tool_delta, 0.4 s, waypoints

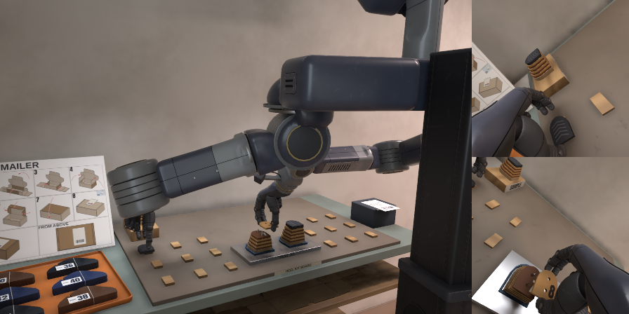R 98 393 1066, -1 100 2, -47 -2 88, 44, tips 15 15 124, 24 74 125, 6 74 126, -10 42 56, -22 42 51. L -260 443 1053, -1 100 2, 46 2 -89, 61, tips 15 -9 124, 24 -85 125, 6 -84 125, -10 -40 66, -21 -39 60. Base. Camera 497, 0 18 98, 100 -1 0

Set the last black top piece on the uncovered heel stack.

R506500501500500500485t503523496i499489498m500489497r500500500l500500500 L500500505500500500501t500500500i500500500m500500500r500500499l500500500 B500500500
